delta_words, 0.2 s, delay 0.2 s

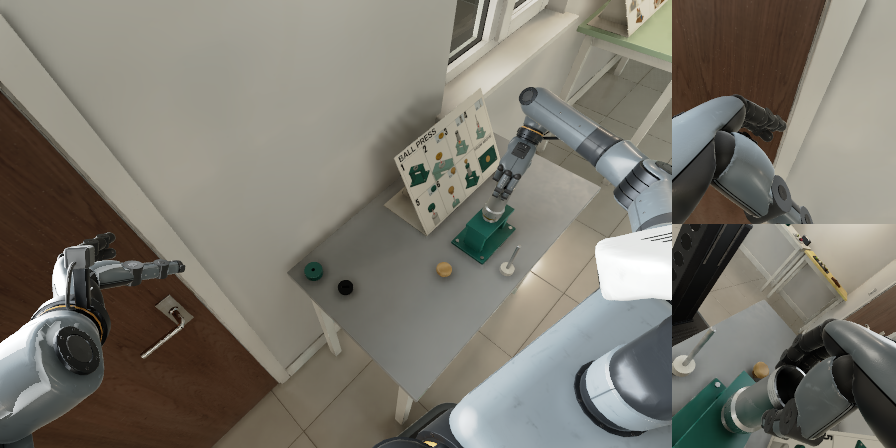R 380 871 696, -17 98 -6, -59 -15 -80, 40, tips 17 20 124, 26 77 124, 6 78 125, -14 43 56. L -307 421 260, 29 66 69, 94 -5 -35, 96, tips 17 13 122, 29 -106 123, 6 -107 125, -18 -107 121. Camera 1102, -8 82 57, 99 10 0

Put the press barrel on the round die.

R left 4 down 1 near 3 tipaway 1 tipright 2 close 15t503528492i499486497m500487496r500500500 L near 1t500500500i500500500m500500500
